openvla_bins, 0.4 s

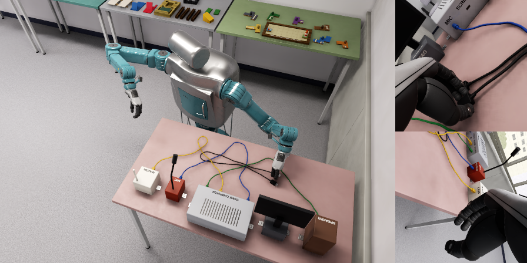R -348 -101 1577, -27 75 61, 57 63 -53, 30, tips 15 24 124, 21 69 126, 5 69 125. L 393 209 1448, 9 66 74, 40 -71 58, 16, tips 16 -33 123, 21 -64 124, 4 -64 125. Base. Camera 1286, -1 -63 -77

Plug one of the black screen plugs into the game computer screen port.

128 128 128 128 128 128 78 128 128 128 128 128 128 128 128 128 109 117 102 134 138 183 3 127 129 129 128 127 128 128 127 128 128 128 128
